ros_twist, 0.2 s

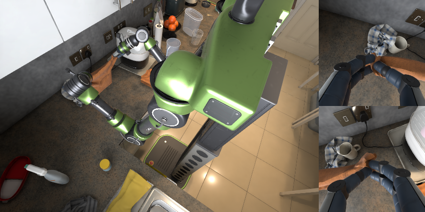R 618 -95 1202, 61 0 -79, -14 -98 -10, 0, tips 0 -8 145, 12 3 146, -12 3 146. L 620 215 1199, 61 0 -80, 14 -99 10, 0, tips 0 11 143, 12 -2 146, -12 -3 146. Base. Camera 3 482 1903, 23 -49 -84, -84 -54 9

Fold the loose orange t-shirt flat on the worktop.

right_twist: {linear: {x: 0.004, y: -0.005, z: 0.001}, angular: {x: 0.00, y: -0.05, z: 0.01}}
right_gripper: {position: 0.000}
right_thumb: {thumb_x: 0.000, thumb_y: 0.000, thumb_z: 0.000}
right_index: {index_x: 0.000, index_y: 0.000, index_z: 0.000}
right_middle: {middle_x: 0.000, middle_y: 0.000, middle_z: 0.000}
left_twist: {linear: {x: 0.003, y: 0.000, z: 0.005}, angular: {x: 0.00, y: 0.00, z: 0.00}}
left_gripper: {position: 0.000}
left_thumb: {thumb_x: 0.000, thumb_y: 0.000, thumb_z: 0.000}
left_index: {index_x: 0.000, index_y: 0.000, index_z: 0.000}
left_middle: {middle_x: 0.000, middle_y: 0.000, middle_z: 0.000}
cmd_vel: {linear: {x: 0.000, y: 0.000}, angular: {z: 0.00}}
